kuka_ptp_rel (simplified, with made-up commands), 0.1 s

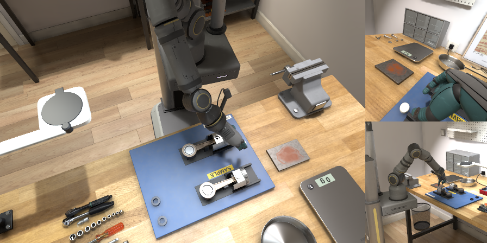R joints 53 32 48 120 49 21 -64, 478 66 81, -13 45 -89, 96 27 0, 20, tips 13 17 105, 13 62 105, 5 37 63. Torso joints 517. Base. Camera 764 -169 766, -50 10 -86, 23 97 -3

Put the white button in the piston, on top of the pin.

PTP_REL {A1 0.06, A2 2.57, A3 0.90, A4 0.50, A5 0.48, A6 -2.72, A7 -1.82}
GRIP(20.5)
